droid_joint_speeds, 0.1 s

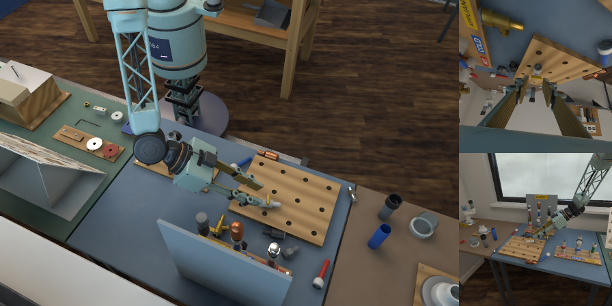R joints -30 59 92 79 54 -144, 678 684 95, -26 77 -59, -95 -32 0, 41. Torso joints 162. Base. Camera 1169 853 977, -54 -27 -80, -42 91 -2

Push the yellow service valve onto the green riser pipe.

[-0.02, 0.08, 0.04, 0.18, -0.06, -0.14, 0.77, -0.001, 0.000, 0.000, 0.00]
